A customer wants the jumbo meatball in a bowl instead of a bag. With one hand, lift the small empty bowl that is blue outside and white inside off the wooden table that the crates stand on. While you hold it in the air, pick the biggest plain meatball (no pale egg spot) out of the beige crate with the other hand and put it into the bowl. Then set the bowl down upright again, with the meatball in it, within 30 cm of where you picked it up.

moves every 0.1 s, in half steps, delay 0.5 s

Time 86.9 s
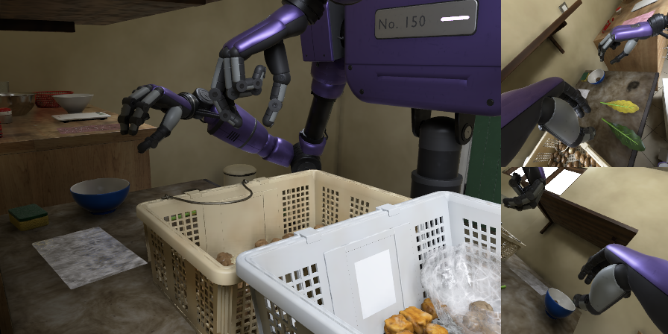C515 R418555546460561432470421447046t526545717i542618719m511618719r483570615l462569604e554597646 L500533487500600500600500502044t526453718i541383720m511383719r483430615l463431604e576461373

done
